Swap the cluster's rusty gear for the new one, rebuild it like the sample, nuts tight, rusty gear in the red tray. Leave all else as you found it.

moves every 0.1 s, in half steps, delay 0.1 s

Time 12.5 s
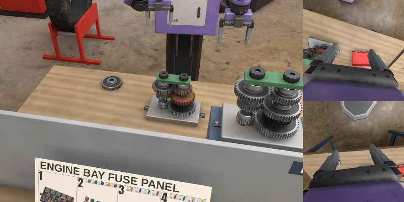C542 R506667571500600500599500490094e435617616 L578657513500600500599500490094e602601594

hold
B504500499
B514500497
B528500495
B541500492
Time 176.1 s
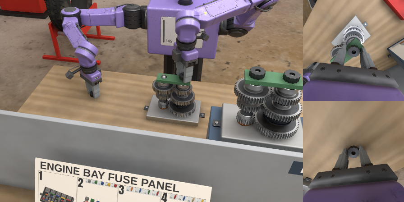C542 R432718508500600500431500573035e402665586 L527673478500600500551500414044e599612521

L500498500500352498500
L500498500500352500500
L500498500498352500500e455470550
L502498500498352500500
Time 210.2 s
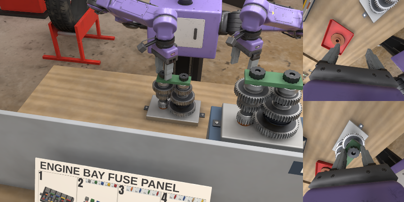C542 R508673481500600500434500575044e448622539 L579662475500600500458500591080e642640519

R502500500502352500500
R502500501502354500500e487558470
R500500500500354500500
R500500500500354500500e493560471
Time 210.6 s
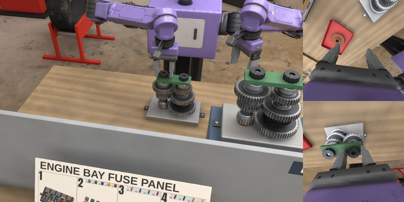C542 R509673481500600500400500503044e445631534 L579662475500600500458500591080e642640519

R500500500500352500500
R500500500500352500500
R500500500500352502500e504560474
R500500500500360502500
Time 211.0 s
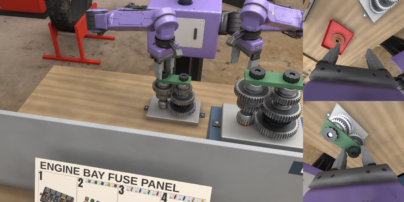C542 R509673481500600500430500429044e444640530 L579662475500600500458500591080e642640519

R500500500500398500500
hold
hold
R500500502500492500460
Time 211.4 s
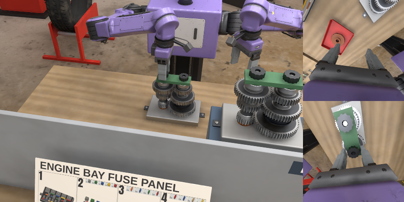C542 R508673481500600500477500403044e445648527 L579662475500600500458500591080e642640519

R500500502500498500460
R500500500500500502465
hold
hold
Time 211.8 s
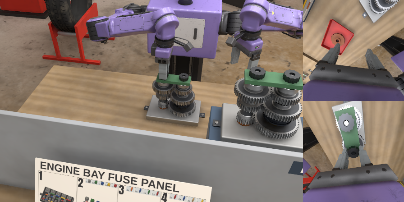C542 R508673481500600500477500403034e445648527 L579662475500600500458500591080e642640519

hold
R500500500500546498500
R500500500500590498500e493468514
R500500500500628498500
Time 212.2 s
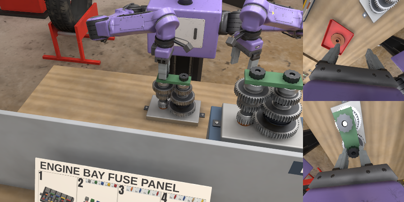C542 R508673481500600500467500406034e445647527 L579662475500600500458500591080e642640519

R500500500500642500500
R500502500500648500500e500442525
R500502500500648500500
R500502500500648500500e504446526
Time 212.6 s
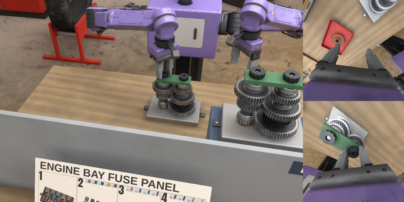C542 R508673481500600500411500455034e444638531 L579662475500600500458500591080e642640519

R500502502498648500500
R500502500498650500500e511446528
R500502500498650500500
R500502500500648500500
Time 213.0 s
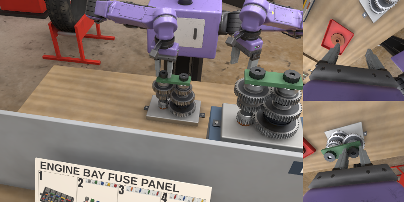C542 R508673481500600500406500535034e445629535 L579662475500600500458500591080e642640519

R500502500500648500500e522446532
R500502500500648500500
R500500500500648500500
R500500500498648500500e533450533
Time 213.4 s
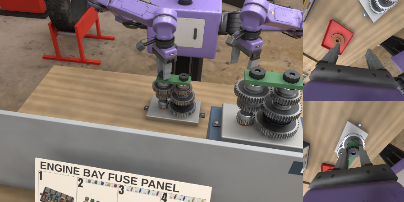C542 R508673481500600500462500592034e449621540 L579662475500600500458500591080e642640519

R500500500498648500500
R500500498498648500500
R498500499498648500500e543456535
R498500499498648500500
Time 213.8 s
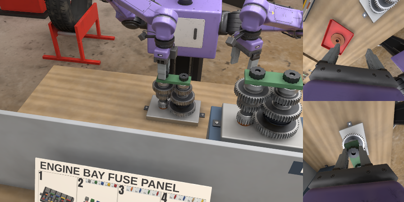C542 R509673482500600501541499591034e454613545 L579662475500600500458500591080e642640519

R498500499498648500500
R498500499498648500500e556464534
R497500497496648501500
R497500497496648501500
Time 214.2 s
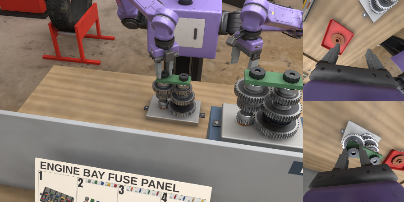C542 R509673482501600501598499522034e465605552 L579662475500600500458500591080e642640519

R495500497496648501500
R495500497498648500500e565480530
R495500497499642502510
R495498497499604502500
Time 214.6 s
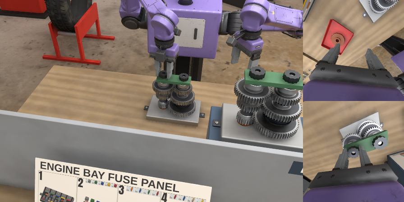C542 R509673482501600501588500453037e473602556 L579662475500600500458500591080e642640519

hold
R500498500
R500500500500500500500
R500500500500456500500
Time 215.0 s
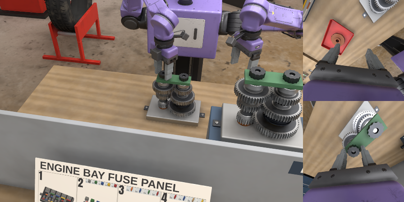C542 R509673481500600500566500425044e479601558 L579662475500600500458500591080e642640519

R500502500500410500500
R500502500500376500500e439512476
R500502502502360500500
R500500500502354501500
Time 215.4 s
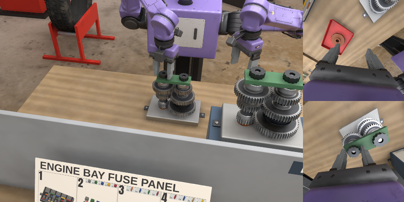C542 R509673481500600500593500463044e474602556 L579662475500600500458500591080e642640519

R500500500500352502500
R500500500500352500500e436532466
R500500500500352500500
R500500500502352500500
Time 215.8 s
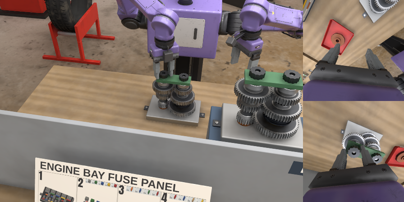C542 R509673482500600500585500552044e461607550 L579662475500600500458500591080e642640519

R500500500502352500500e448544463
R500500500502354501500
R500500500500354500500
R500500500500354500500e459550465
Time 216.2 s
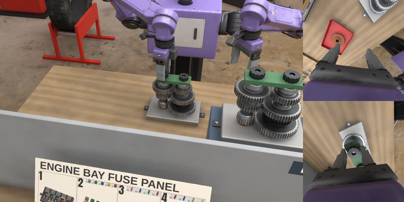C542 R509673482500600500530500595044e455612546 L579662475500600500458500591080e642640519

R500500500500352500500
R500500500500352500500
R500500500500352500500e472556468
R502500501500352502500
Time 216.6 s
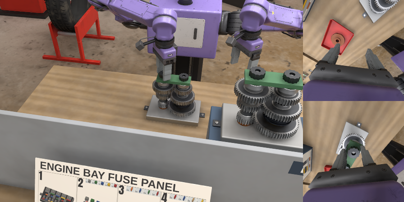C542 R508673481500600500451500587044e449620540 L579662475500600500458500591080e642640519

R500500502500352502500
R500500500500352502500e484558469
R500500500502354500500
R500500500502354500500
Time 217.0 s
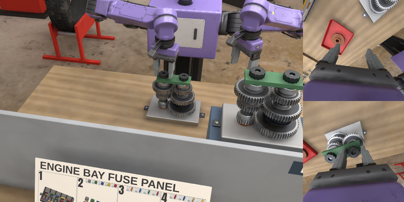C542 R509673482499600500403500523044e445628536 L579662475500600500458500591080e642640519

R500500500502354500500e493560471
R500500500500352500500
R500500500500352500500
R500500500500352500500e504560474
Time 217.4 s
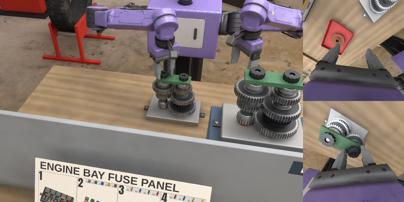C542 R508673482500600500417500445044e444638531 L579662475500600500458500591080e642640519

R502500500500360502500
R500500500500398502500
R500500500
hold
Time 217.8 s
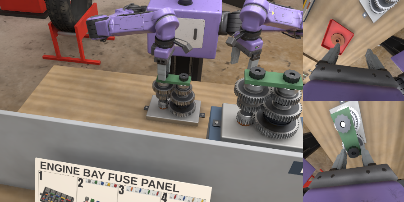C542 R508673481500600500472499404044e445646527 L579662475500600500458500591080e642640519

R500500502502492500460
R500500500500498500460
R500500502500500500465
hold
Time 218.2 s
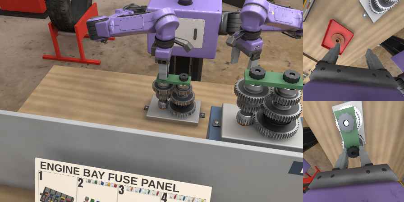C542 R508673481500600500478500403035e445647527 L579662475500600500458500591080e642640519

hold
hold
R500500500500546500500
R500500500500590500500e497468511
R500500500500628498500
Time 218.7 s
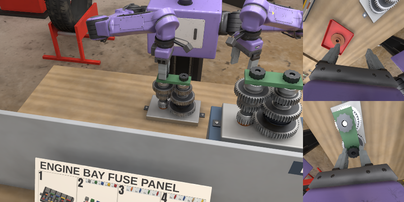C542 R508673481500600500467500406035e445647527 L579662475500600500458500591080e642640519

R500500500500642498500
R500502500500648500500e498444525
R500502500500648500500
R500502500498648500500
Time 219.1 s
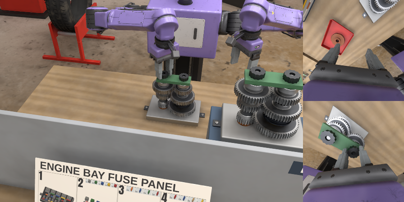C542 R508673481500600500407500464035e444636531 L579662475500600500458500591080e642640519

R500502500498648500500e507444529
R500502500498648500500
R500502500498650500500e513448528
R500502500498650500500
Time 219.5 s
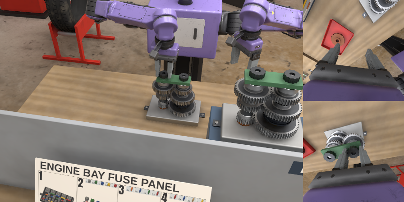C542 R508673481500600500406500535035e445629535 L579662475500600500458500591080e642640519

R500502500498648500500
R500502500498648500500e526448533
R500502500498648500500
R498500500498648500500
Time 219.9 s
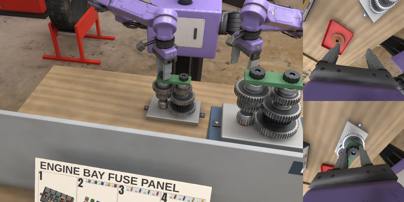C542 R509673482500600500462500592035e449620540 L579662475500600500458500591080e642640519

R498500499498648499500e535452535
R498500499498648500500
R498500499498648500500
R498500499498648500500e547458534
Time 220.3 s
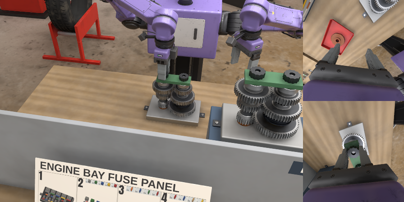C542 R509673482500600501541499591035e454613545 L579662475500600500458500591080e642640519

R498500499498648500500
R498500499496648501500
R498500499496648501500e557468533
R495500497496648501500
